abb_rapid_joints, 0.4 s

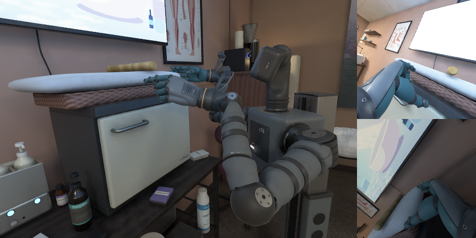R joints 48 74 33 135 65 -88 117, 340 -306 442, 86 50 3, 49 -85 19, 96, tips 15 -12 123, 21 106 124, 4 106 125, -13 107 122, -28 104 102. L joints 77 28 -41 131 17 -76 109, 450 -11 381, 58 -80 -15, -71 -41 -57, 65, tips 15 7 124, 16 -101 125, 6 -44 75, -10 -40 66, -21 -39 59. Torso joints 659. Camera 480 610 423, -13 -97 -22, -99 14 -6
T_ROB_R: MoveAbsJ [47.6,74.4,32.9,135.3,64.7,-88.1,117.5], vmax, fine, tool0;
T_ROB_R: g_MoveTo 96.0;
T_ROB_R: Set_thumb [14.9,-12.0,123.1];
T_ROB_R: Set_index [21.1,105.6,124.2];
T_ROB_R: Set_middle [3.9,106.3,125.3];
T_ROB_R: Set_ring [-12.6,106.7,121.6];
T_ROB_R: Set_little [-28.1,104.4,102.2];
T_ROB_L: MoveAbsJ [77.3,28.4,-41.2,131.5,16.7,-76.1,108.7], vmax, fine, tool0;
T_ROB_L: g_MoveTo 64.5;
T_ROB_L: Set_thumb [15.2,7.1,124.0];
T_ROB_L: Set_index [15.6,-101.1,125.0];
T_ROB_L: Set_middle [5.9,-43.8,74.6];
T_ROB_L: Set_ring [-10.0,-40.3,66.4];
T_ROB_L: Set_little [-21.0,-38.6,59.4];
Set_torso [659.3];

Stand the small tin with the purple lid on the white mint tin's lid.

T_ROB_R: MoveAbsJ [47.5,74.1,33.1,135.2,64.5,-88.2,117.2], vmax, fine, tool0;
T_ROB_L: MoveAbsJ [67.4,50.2,-47.3,139.0,12.6,-42.1,86.1], vmax, fine, tool0;
T_ROB_L: g_MoveTo 64.8;
T_ROB_L: Set_thumb [15.1,7.2,124.0];
T_ROB_L: Set_index [15.6,-101.4,124.9];
T_ROB_L: Set_middle [5.9,-43.8,74.5];
T_ROB_L: Set_ring [-10.1,-40.5,66.1];
T_ROB_L: Set_little [-21.6,-38.4,59.9];
